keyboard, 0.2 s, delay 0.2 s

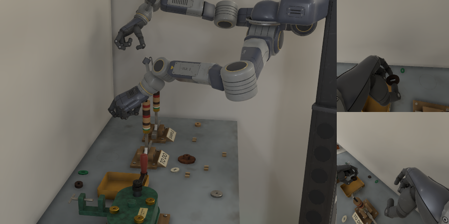R -139 386 1740, 14 87 -48, -96 0 -27, 24, tips 16 20 107, 17 74 107, 7 44 74, -10 40 66, -21 39 59. L -148 559 1481, -15 91 37, 93 1 36, 14, tips 17 -27 107, 17 -65 108, 7 -45 62, -10 -42 56, -22 -42 51. Base. Camera 782, 0 34 94, 100 -1 0

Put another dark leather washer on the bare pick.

R> x1 L> d26 r29 w28 e6 x14
